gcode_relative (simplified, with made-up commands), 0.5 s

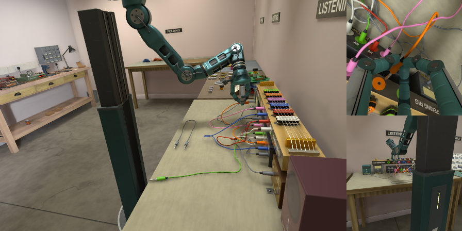R 542 -28 159, 8 -1 -100, 1 100 -1, 6, tips 0 -17 153, 5 3 148, -9 5 149. Base. Camera 345 -1006 505, -14 91 -38, 99 11 -10

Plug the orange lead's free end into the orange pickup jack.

G91 G1 X27.6 Y-5.8 Z-1.0 A0.5 B2.6 C-1.6 S0.0
